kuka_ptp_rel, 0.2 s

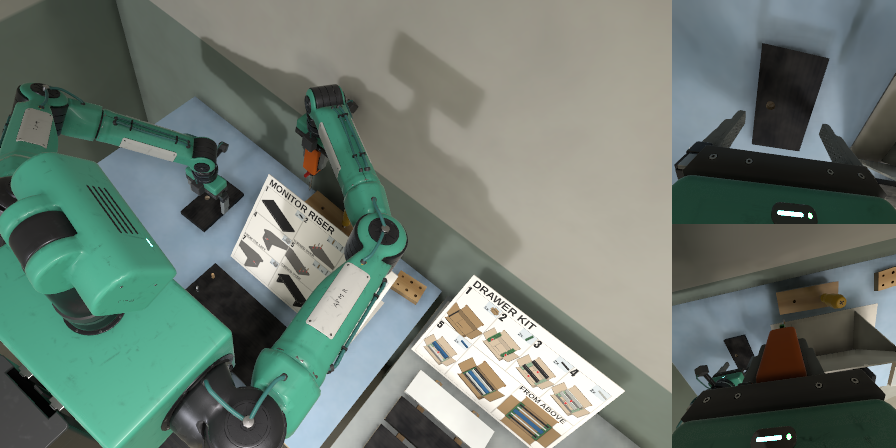R joints 83 -4 -88 53 83 -87 59, 686 103 309, -1 0 -100, -3 -100 0, 42. L joints 53 53 -88 95 64 -64 50, 517 331 56, 0 -1 -100, 5 -100 1, 110. Torso joints 849. Base. Camera 14 -324 1378, 45 22 -86, 63 -77 14

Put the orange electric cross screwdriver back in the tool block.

R: PTP_REL {A1 -2.53, A2 0.74, A3 -0.76, A4 -3.94, A5 -1.07, A6 2.47, A7 -4.01}
R: GRIP(32.0)
L: PTP_REL {A1 -0.06, A2 -0.03, A3 -0.01, A4 -0.08, A5 -0.03, A6 0.09, A7 -0.03}
